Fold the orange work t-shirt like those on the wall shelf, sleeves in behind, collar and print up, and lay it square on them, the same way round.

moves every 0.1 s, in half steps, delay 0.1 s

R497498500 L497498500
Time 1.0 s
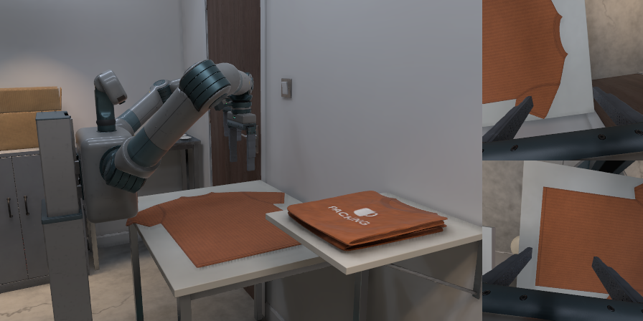C513 R500586595500600500459500591128e477515512 L489589742500600500459500591128e406535758

R497492500
R497484497
R495464494500500497500
R494442490502500496500
R494418484503500492500
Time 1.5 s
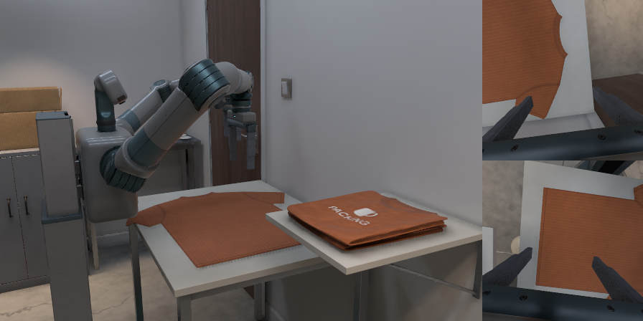C513 R499584594500600500459500591128e476514512 L489589742500600500459500591128e406535758

R494400478503500492500
R496392474503500492500e466484482
R498388470503500492500
R500392466503500492500
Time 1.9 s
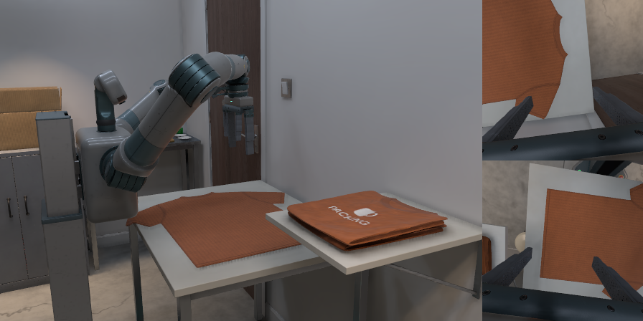C513 R499570591504600502459500591128e470511509 L489589742500600500459500591128e406535758

R501394462503500492500
R501398459503500492500
R502400456503500492500e474490488
R503404455503500492500e478492490
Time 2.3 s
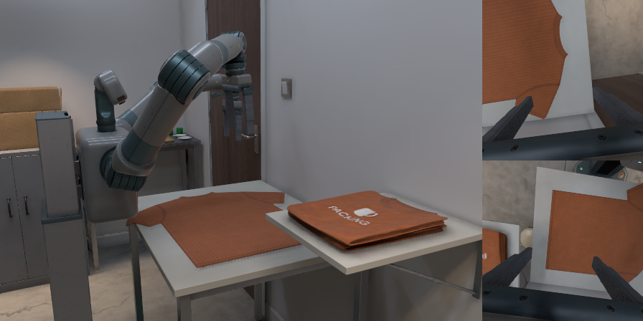C513 R499553586509600504459500591128e464509506 L489589742500600500459500591128e406535758

R505408454503500492500e479492491
R508414451503500492500e479492491
R509416450502500490500e479494491
R511420445504500489500
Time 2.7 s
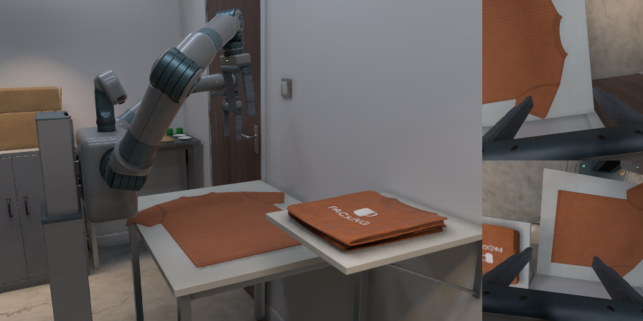C513 R500538579513599507459499591128e460508504 L489589742500600500459500591128e406535758

R513422441504500489500
R516424436504500489500e467488489
R519426430504500489500e460484490
R521426426504500489500e451478492
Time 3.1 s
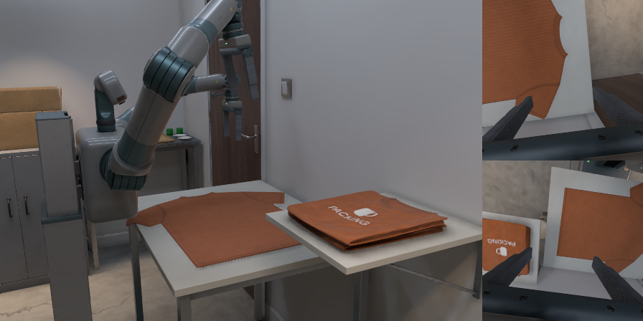C513 R503526570518598509458499591128e457508502 L489589742500600500459500591128e406535758

R522428422505502488500e454482492
R526430417505502488500e455482494
R529434411504502486500e466488495
R529438406502500487500
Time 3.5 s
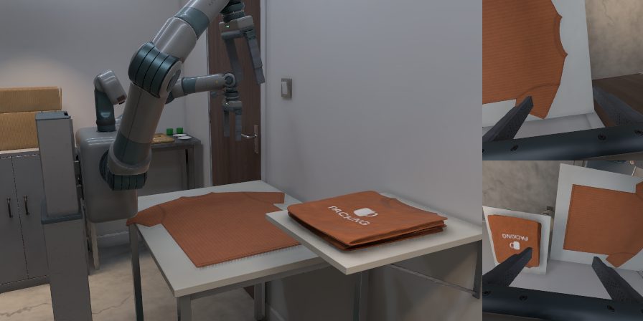C513 R507515558524596512459499591128e449505500 L489589742500600500459500591128e406535758

R532440403502500487500e485496497
R532446406504500489500e486492502
R530452410504500489500e485488505
R524462427e487488506
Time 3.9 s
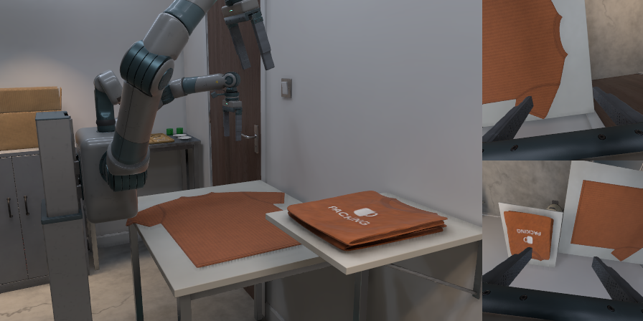C513 R512505543530594514458499591128e445504499 L489589742500600500459500591128e406535758

R517472446501502492500e492490507
R511482467e497494505
Re500496506
hold
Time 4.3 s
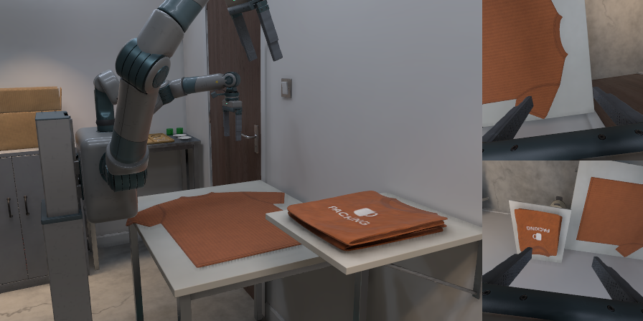C513 R516500532534593516459500591128e443502499 L489589742500600500459500591128e406535758

R497498500500500500500
hold
hold
hold
hold
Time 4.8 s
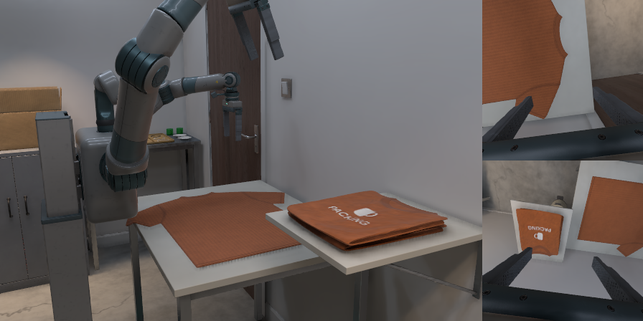C513 R516500532534593515459500591128e443502500 L489589742500600500459500591128e406535758

R496496501
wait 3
R496498501
hold
L497500500
Re501496492 Le504496502
hold
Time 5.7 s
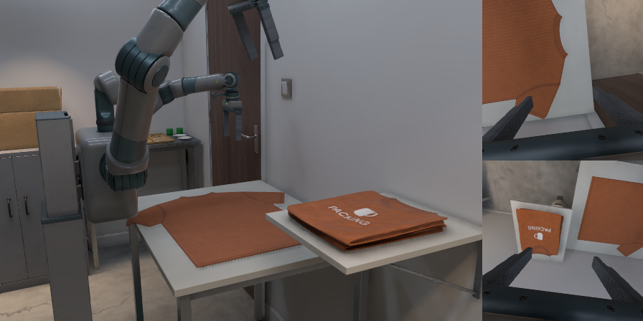C513 R516500532534593515459500591128e443502500 L489589742500600500459500591128e406535758

R497500500e500492482 Le502488506
Re499492477 Le502486506
Re500488473 Le504482507
Re501486470 Le504480507
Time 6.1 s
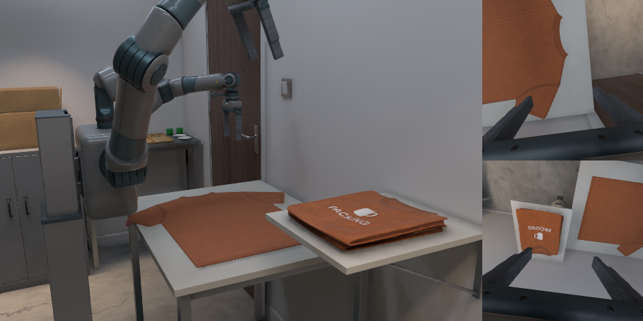C513 R516500532534593515459500591128e443501497 L489589742500600500459500591128e406533759

Re502486469 Le502478509
Re502484469 L498500501e502476509
Re504484468 Le504474510
Re504484468 L497500500e504472510
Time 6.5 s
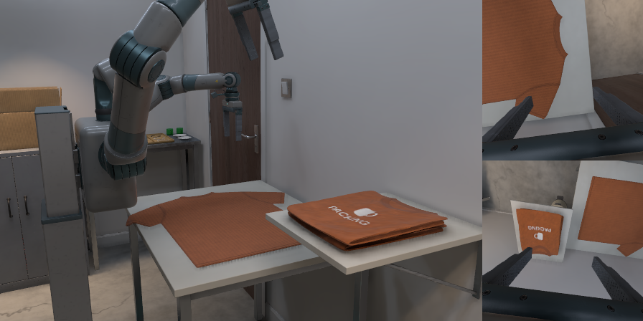C513 R516500532534593515459500591128e442499492 L489589742500600500459500591128e406529760

Re504482468 Le504470510
Re504482468 Le504470510
Re507482468 Le505470509
Re508482469 Le505470509
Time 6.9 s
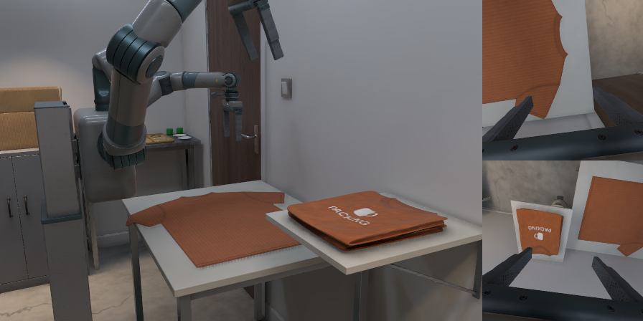C513 R516500532534593515459500591128e442496487 L489589742500600500459500591128e406524762

Re508484469 Le505470509
Re508484472 Le505470509
Re509484474 Le507470508
Re509484474 Le505470506
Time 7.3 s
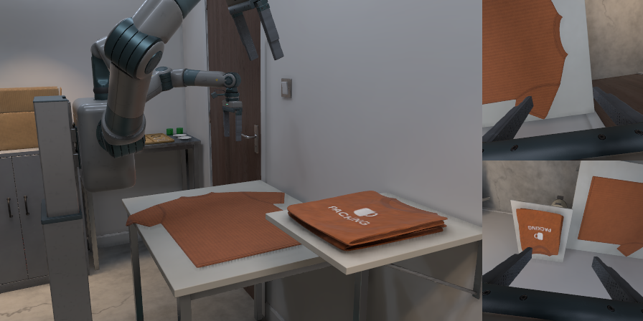C513 R516500532534593515459500591128e443494482 L489589742500600500459500591128e406519763

Re510484475 Le508470506
R496498501e512484477 Le508468506
Re512486477 Le507468505
Re511486480 Le508470503
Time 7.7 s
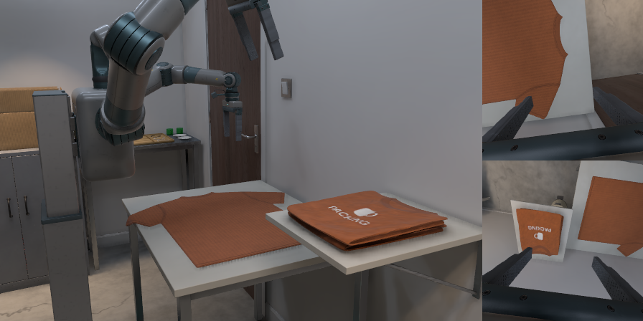C513 R516500532534593515459500591128e444491477 L489589742500600500459500591128e407514765

Re511488482 Le508474503
R496496501e509490486 Le507478502
Re509492489 L497498500e507482502
Re509492492 Le506484500
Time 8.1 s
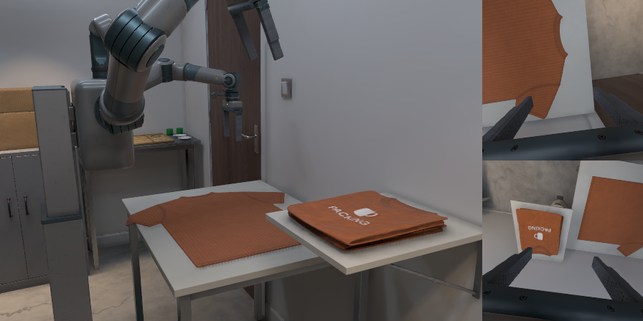C513 R516500532534593516459500591128e446490474 L489589742500600500459500591128e408510765

L498496501
Re505492496 Le506490500
hold
hold
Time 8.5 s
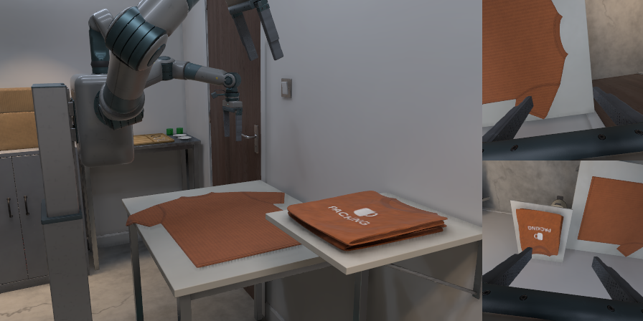C513 R516500532534593515459500591128e447489473 L489589742500600500459500591128e408507766

R496496501
hold
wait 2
R499500498
R500504494501502502500
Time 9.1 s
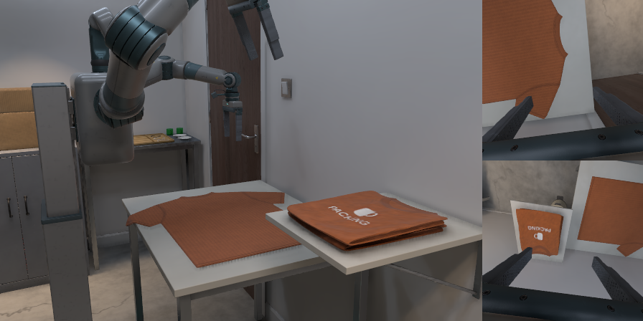C513 R516500532534593516459500591128e447489472 L489589742500600500459500591128e408507766

R505512490504504502500
R507520486505506503500e503520492
R510528481508506503500e504526489
R514536477510508505500e502530487
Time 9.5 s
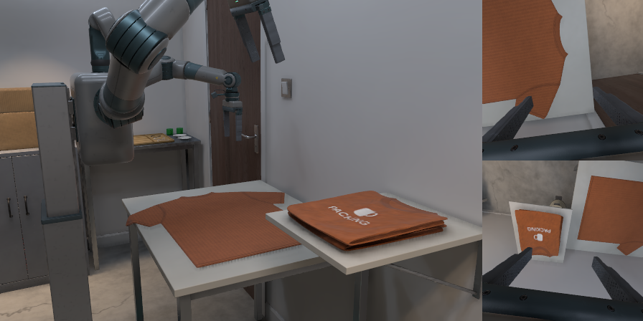C513 R517502530533593517461497592128e447491471 L489589742500600500459500591128e408507766

R519544476511510506500e507540486
R523554475512510508500e509546486
R524562476515512511500e512552487
R528572478516512512500e512556487
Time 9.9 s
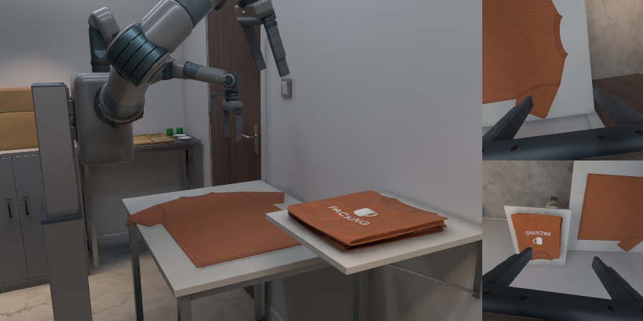C513 R521510526531593521466490593128e448497469 L489589742500600500459500591128e408507766

R531580481516512512500e516562488
R534588487516512512500e521568490
R534596494516510515500e527570495
R536604505517510517500e534574500
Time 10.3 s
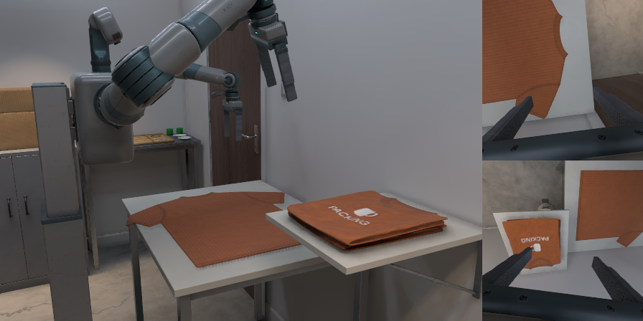C513 R527523523525592528473479594128e450508467 L489589742500600500459500591128e408507766

R539610514516508518500e538576504
R539614527514506517500e545576509
R540618540513504518500e548578516
R537620552511502519500e556582525
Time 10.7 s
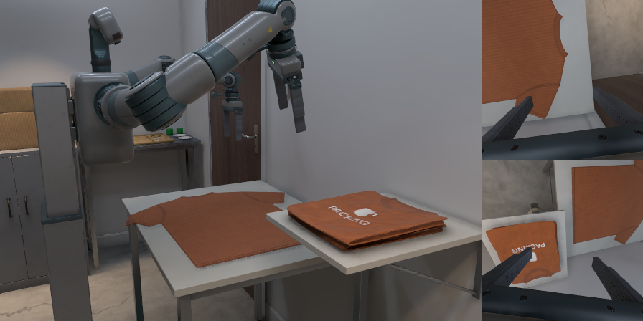C513 R534540525517592536480468592128e456520467 L489589742500600500459500591128e408507766

R538620565510500518500e567582532 L496498501e506500498
R537618579509498519500e572580541 Le504504499
R537612592506496516500e576576548
R532606604503494516500e580566555
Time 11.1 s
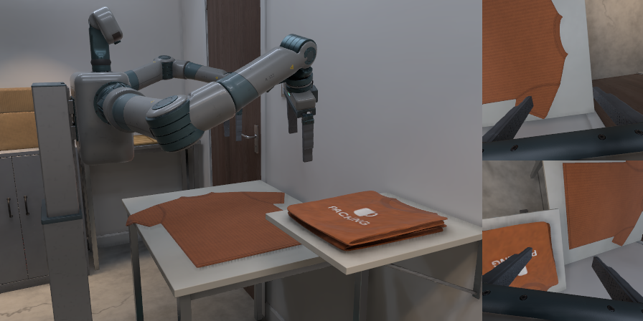C513 R540560535508591541484460590128e465532471 L489589742500600500459500591128e408506766

R529600613499492514500e585554564
R524594617498490513500e583544568
R521586619495488512500e583536574
R519580619492488509500e585522580
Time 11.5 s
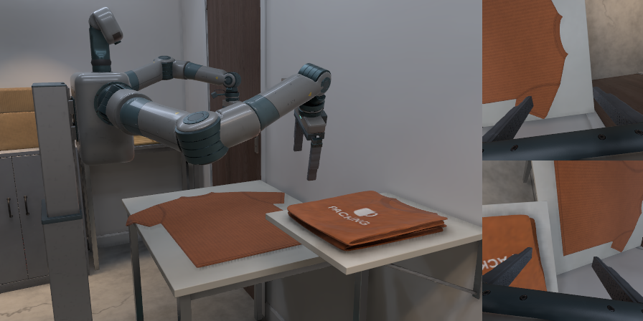C513 R545577553498591541483459590128e477541480 L489589742500600500459500591128e408507766

R516572619490488506500e581514581
R513564616487488503500e576506582
R509554611486486502500e572498583
R508548604483486499500e570490587
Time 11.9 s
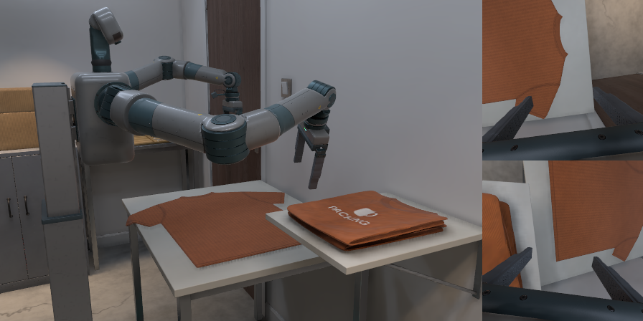C513 R548589572491593536478463590128e490544492 L489589742500600500459500591128e408507766

R506542595482486497500e566478585
R508536586480486496500e561474585
R507530576479488494500e555470582
R510524566481488493500e548466577
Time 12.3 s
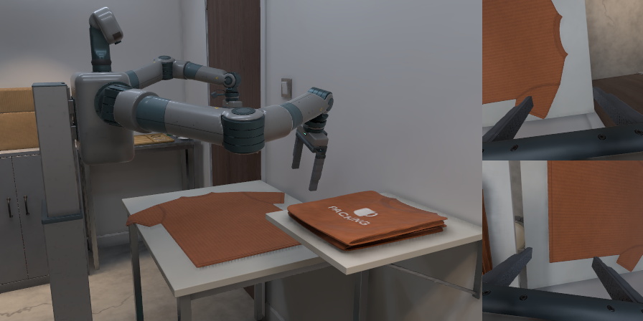C513 R550596587489596525471473592128e500542505 L489589742500600500459500591128e408507766

R509520556479490491500e543462574
R509514547481490490500e536462566 Le506504498
R510508539482492489500e531460560
R511506531484492490500e527466556
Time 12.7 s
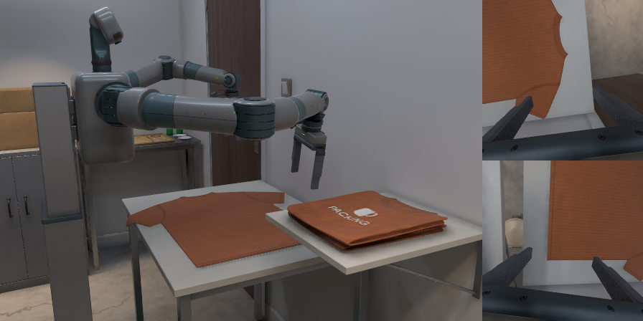C513 R552600596492599514464484592128e507536516 L489589742500600500459500591128e408506766

R511502525484494490500e522466553 Le506502498
R510502521486494491500e518470545
R509500516488494492500e517474544
R509498511491496492500e513476536
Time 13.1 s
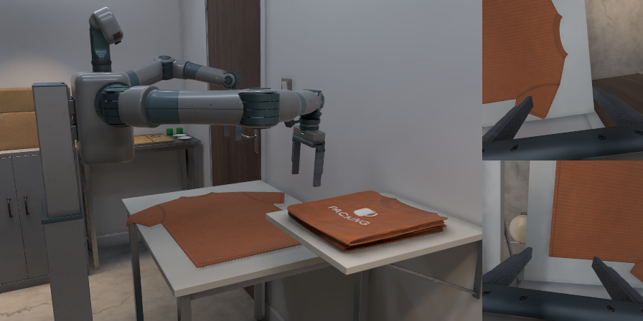C513 R554601600497600505461494592128e510530524 L489589742500600500459500591128e408506766

R507498508492498494500
hold
hold
R498498501499498498500
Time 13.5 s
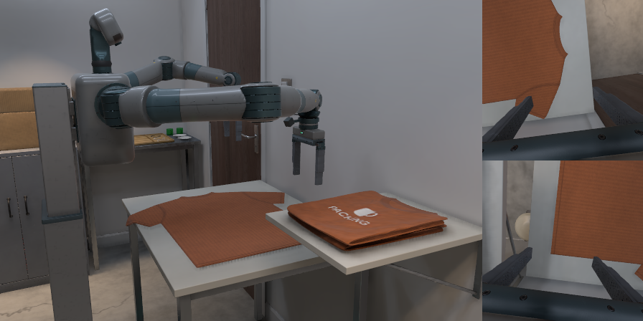C513 R555601602500600501459499591128e512527528 L489589742500600500459500591128e408507766

hold
hold
hold
R500502500500500500496 L507502496502500499496
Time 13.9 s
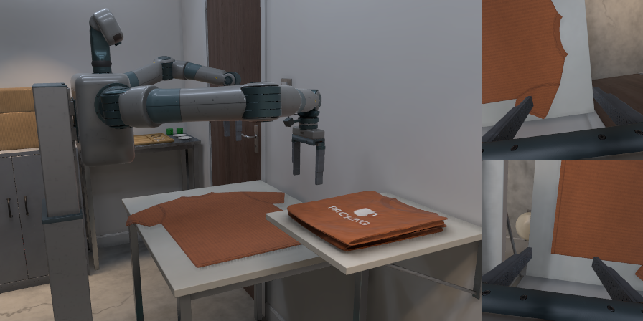C513 R555601602500600500458500591128e512527528 L489589742500600500459500591128e408507766

R503508500500500500483 L520506493500500497483
R510520502 L545514488502500496500
R515532505500502500484 L566524482502500493483
R521546509 L588538476503500492500e581520459
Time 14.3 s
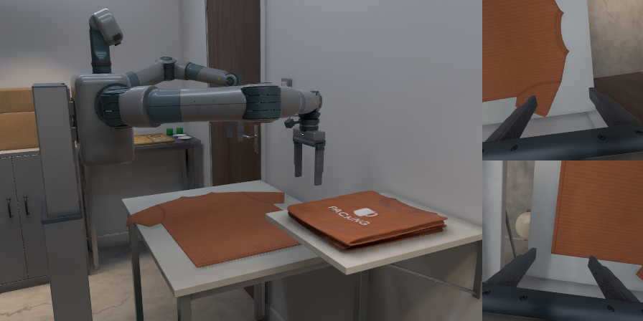C513 R556602602500600500458500591098e512527529 L493590741501600501459500591097e410508765

R523554512500500500483 L600550472505500490483
R523560509 L604558470506500489500
R522560510500500500483 L600564469505500488483
R521562509 L594568471505500488500
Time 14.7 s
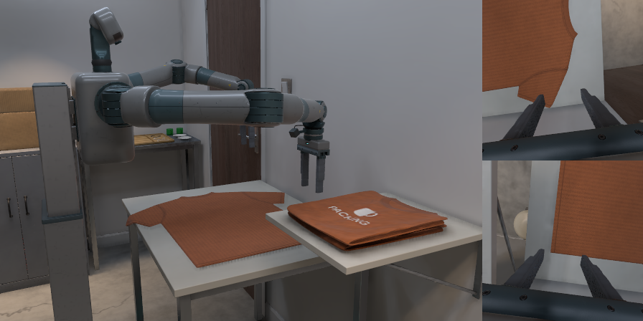C513 R560611604500600500459500591065e513531532 L509598737505600503459500591063e423511758

R519560510500500500485 L587570472505500488486
R515562508 L580574476505500488500
R514560507 L573578477505500488500
R512562508e504532529 L565584478504500489500
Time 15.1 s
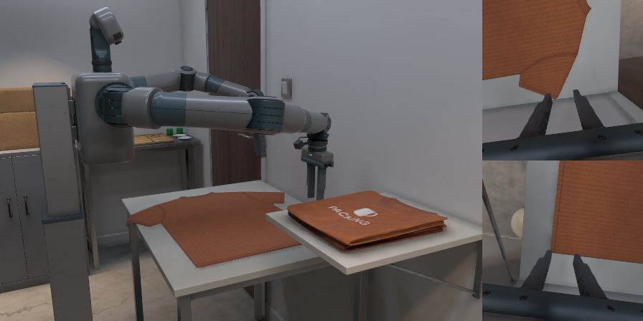C513 R564622605499600500459500591046e515537537 L523610732511599505459500591046e434519751

R514562507e505532533 L560590477504500489500
R511564506e502532530 L554598480503500492500
R510562505 L548602479503500492500
R507560505 L540600482
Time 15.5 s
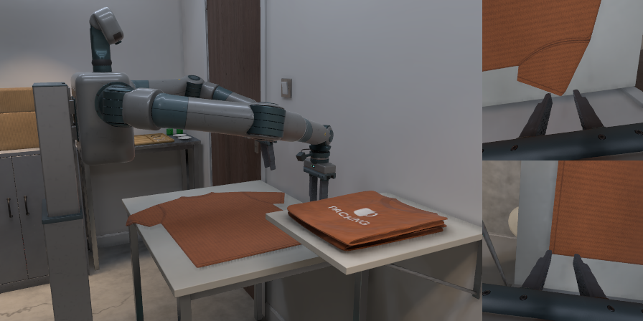C513 R566632606499600500459500591046e515541540 L533625729516599507459500591046e442529743

R505552503 L531592484502500493500
R503540503 L521572490
R500526503 L513550494502500496500
R498514501 L505528496
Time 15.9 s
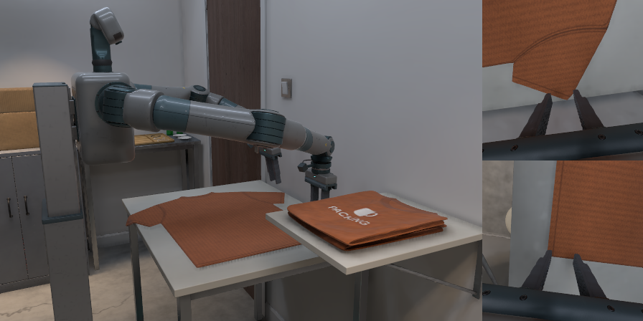C513 R567640607499600500459500591046e515547544 L538639727518598508459500591046e447540737

hold
hold
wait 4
R497494500 L496494501
L494494502
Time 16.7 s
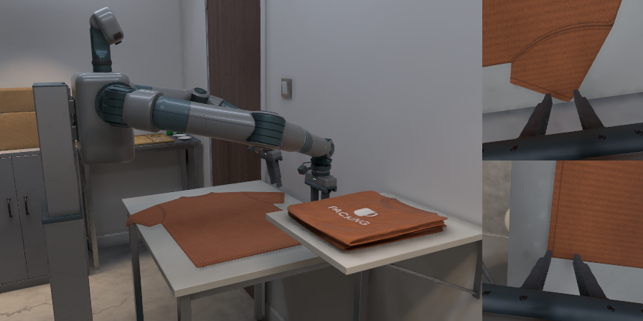C513 R567642607499600500459500591046e515548544 L539642726519598509459500591046e448543735

hold
hold
hold
hold
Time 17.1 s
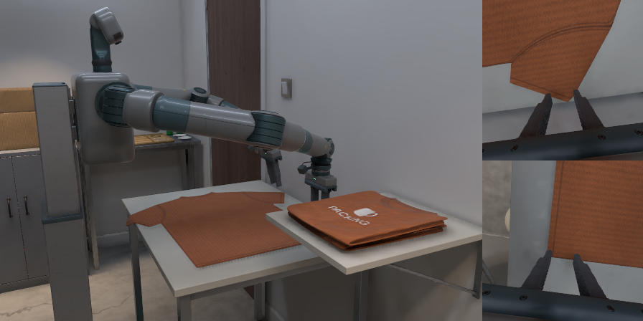C513 R567642607499600500459500591046e515548544 L539642727519598509459500591046e448542735

R498506501 L497506500
R501514502 L500514500
R501526502500500497500 L500526500
R504534502 L503532500
R504540502 L504538502
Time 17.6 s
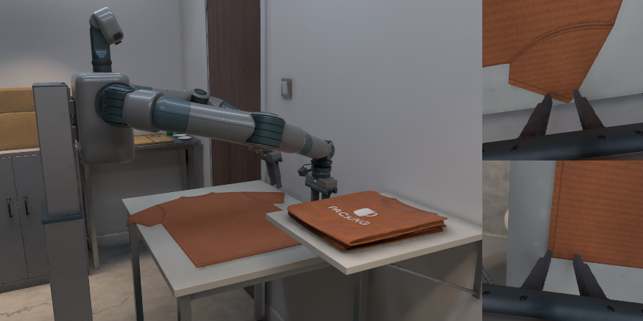C513 R568644607500600500459500591046e515549545 L539644727519598509459500591046e448544734

R504540502 L504540502
R505536503 L504534502
R504528502 L501528502
R501518502 L500518500
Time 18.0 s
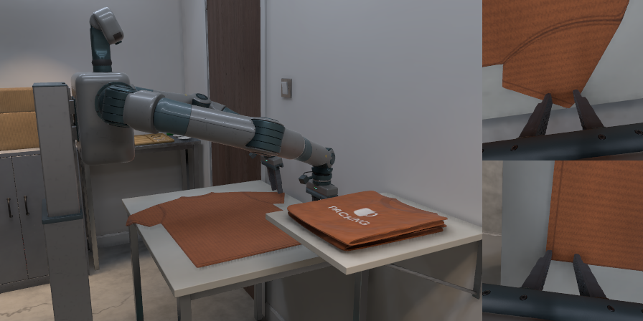C513 R569651607500600500459500591046e515553547 L540651727519598508459500591046e450549732

hold
hold
R497498500
hold
hold
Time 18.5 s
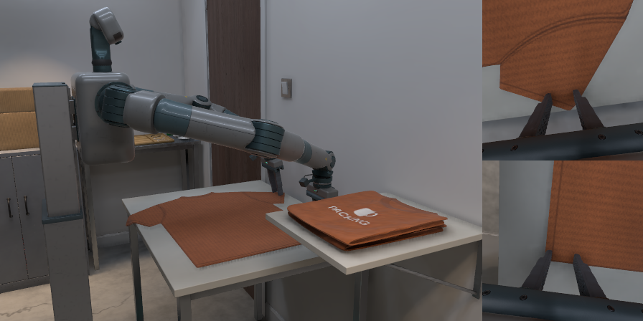C513 R569653607500600500459500591046e515555548 L541652727519598509459500591046e450551730

R497498500 L496498501
R497502500 L496500501
R497504500 L496504501
R497506500 L498506501
R498506501 L498506501
R497506500 L498506501
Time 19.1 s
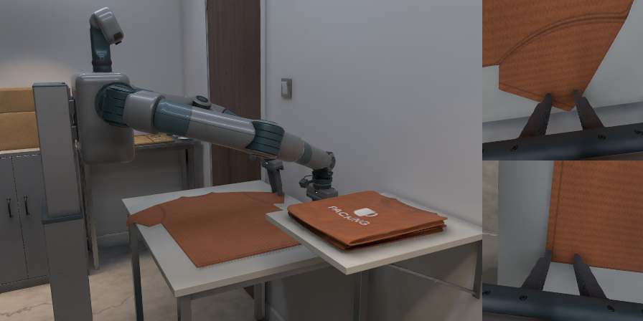C513 R569654607500600500459500591046e515555548 L541653727519598509459500591046e450552730

R497508500
R497506500
hold
hold
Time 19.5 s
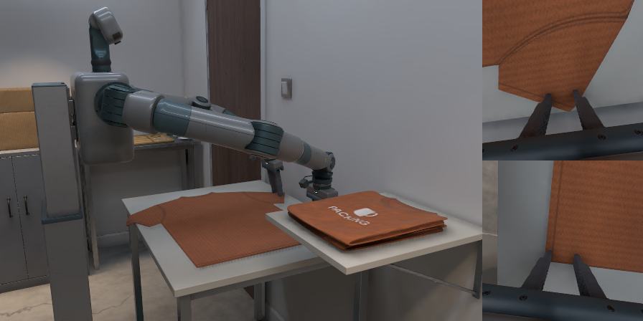C513 R569654607501600500459500591046e514555549 L541653727519598509459500591045e450552729

hold
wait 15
R497504500500500500494 L497504500499500498494
R497504503 L494504500
R494506505500500500492 L493504498500500500495
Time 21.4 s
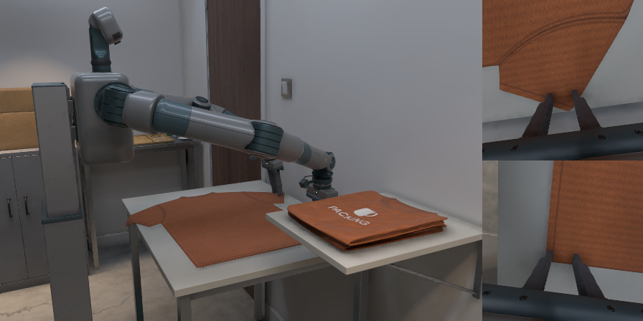C513 R570654607500600500459500591040e515556549 L541653727519598508459500591040e450552729

R494504508 L490506498
R492504507500500500496 L489506496500500500495
R492504507
R492506507500500500495 L490506498500500500496
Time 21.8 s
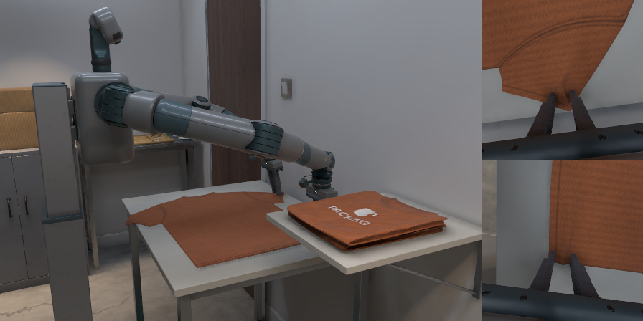C513 R569654608500600500459501591031e515555549 L540653727519598509459500591030e450552730

R494506508 L490506498
R492504507500500500496 L489506496500500500495
R492506507
R494506505500500500494 L490506498500500500495
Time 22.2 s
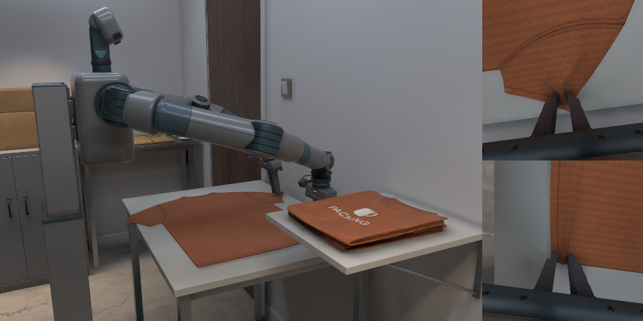C513 R569654609501600500459501591022e515556550 L539653726519598509459500591022e449551731

R494504505 L490506498
R494506505500500500496 L489508496500500500495
R492506507
R492506507501500502495 L490508498498500501496
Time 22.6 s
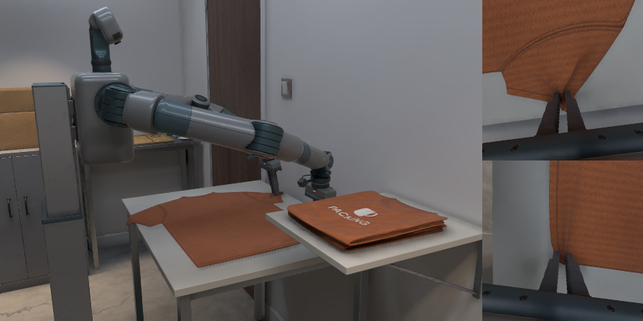C513 R569654610501600499459501591014e515556550 L539653726520598509459500591012e449551732

R492504507 L490506498
R494504505501500502497 L490508498498500501497
L490508498
R494506502
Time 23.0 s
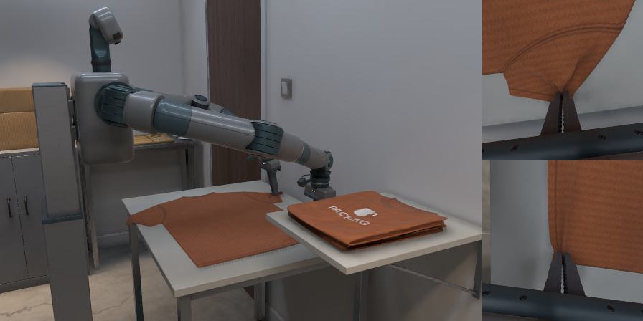C513 R568654610500600500459500591005e515556551 L538653726519598509459500591004e449551733

hold
hold
R496506501500500500490 L494506500500500500490
hold
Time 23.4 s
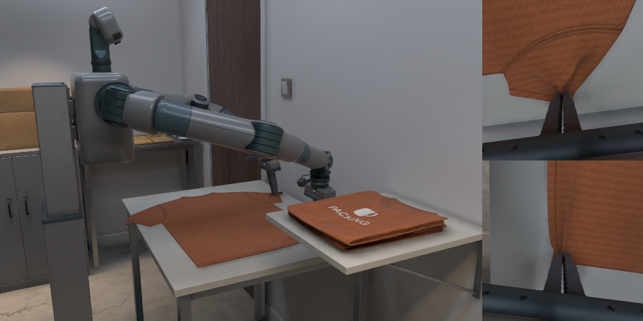C513 R568654611500600500459500591004e515556551 L538653725520598508459500591004e448550733

hold
hold
R496504501
hold
hold
R496506501
hold
hold
L494506500
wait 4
R496504501 L494502500
R496502501 L494498500
R494498500 L494490500
